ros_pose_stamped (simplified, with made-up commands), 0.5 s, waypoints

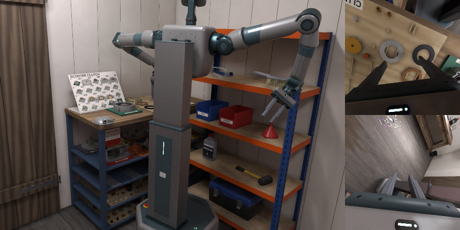R 17 -529 1044, -64 30 -71, -31 74 60, 42. L 363 486 944, -1 0 -100, -95 -31 1, 115. Base. Camera -1505 -943 1470, 80 54 -28, 57 -82 4
right_pose: {position: {x: 0.0174, y: -0.5293, z: 1.0443}, orientation: {x: 0.257, y: -0.887, z: -0.254, w: 0.288}}
right_gripper: {position: 0.0420}
left_pose: {position: {x: 0.3630, y: 0.4858, z: 0.9435}, orientation: {x: 0.808, y: -0.589, z: -0.004, w: 0.004}}
left_gripper: {position: 0.1150}
base: {forward: 0.0000, left: 0.0000, turn_left: 0.000}

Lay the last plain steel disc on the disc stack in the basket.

right_pose: {position: {x: 0.0165, y: -0.5292, z: 1.0443}, orientation: {x: 0.256, y: -0.888, z: -0.256, w: 0.284}}
right_gripper: {position: 0.0426}
left_pose: {position: {x: 0.4144, y: 0.4711, z: 0.9211}, orientation: {x: 0.809, y: -0.588, z: -0.001, w: 0.001}}
left_gripper: {position: 0.1160}
base: {forward: 0.0003, left: -0.0002, turn_left: 0.001}
